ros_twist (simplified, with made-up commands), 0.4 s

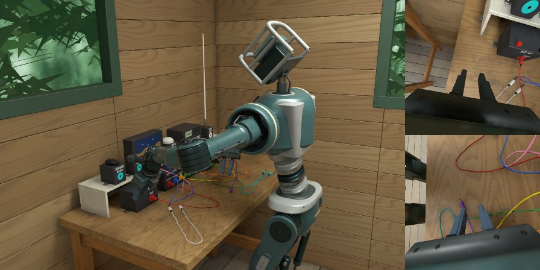R 357 -133 909, -7 50 -86, 99 15 0, 27. L 437 401 977, 50 0 -87, 1 -100 1, 27. Base. Camera -493 1345 1559, 53 -80 -26, -84 -55 -3

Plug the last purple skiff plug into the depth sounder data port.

right_twist: {linear: {x: -0.077, y: 0.031, z: -0.042}, angular: {x: 0.00, y: 0.00, z: 0.52}}
right_gripper: {position: 0.027}
left_twist: {linear: {x: 0.000, y: 0.000, z: 0.000}, angular: {x: 0.00, y: 0.00, z: 0.00}}
left_gripper: {position: 0.027}
cmd_vel: {linear: {x: 0.000, y: 0.000}, angular: {z: 0.000}}
